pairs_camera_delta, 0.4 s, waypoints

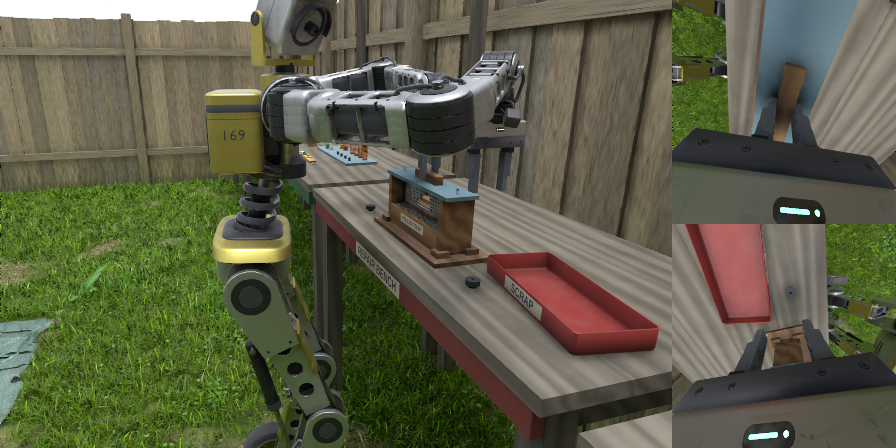R 287 -74 937, 0 95 30, -96 9 -27, 51. L 227 -120 1209, 0 95 30, 96 -9 27, 21. Base. Camera 404, 0 -95 -30

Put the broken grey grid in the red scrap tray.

R: position x=+0 y=+0 z=+0 | L: position x=+0 y=-10 z=-3 rotation rx=+0.0 ry=-0.1 rz=+0.0 grip=-10 | base forward=+0 left=+0 turn_left=+0.0
